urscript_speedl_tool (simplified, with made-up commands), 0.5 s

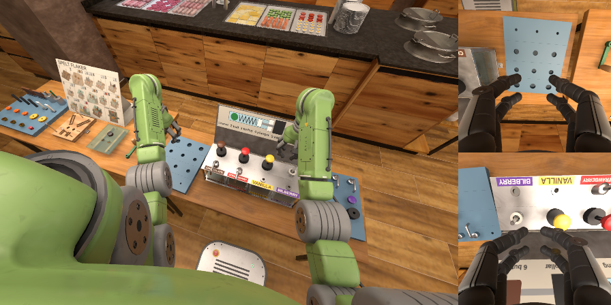R 235 581 378, -1 100 1, -95 -1 32, 19, tips 18 -18 146, 18 17 147, -18 17 146, -18 -17 146. L -268 606 482, 0 100 0, -95 0 32, 44, tips 18 30 146, 18 -30 147, -18 -30 147, -18 30 147. Base. Camera 836, 0 84 55, 100 0 0

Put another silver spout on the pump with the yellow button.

right: speedl(in_tool([-0.011, -0.250, 0.071, 0.00, 0.01, -0.04]), a=5)
right: rq_move(214)
right: set_thumb([0.000, 0.000, 0.000])
right: set_index([0.000, 0.000, 0.000])
right: set_middle([0.000, 0.000, 0.000])
right: set_ring([0.000, 0.000, 0.000])
left: speedl(in_tool([-0.002, -0.001, 0.000, 0.00, 0.00, 0.00]), a=5)
left: rq_move(166)
left: set_thumb([0.000, 0.000, 0.000])
left: set_index([0.000, 0.000, 0.000])
left: set_middle([0.000, 0.000, 0.000])
left: set_ring([0.000, 0.000, 0.000])
set_base([0.000, 0.000, 0.000])
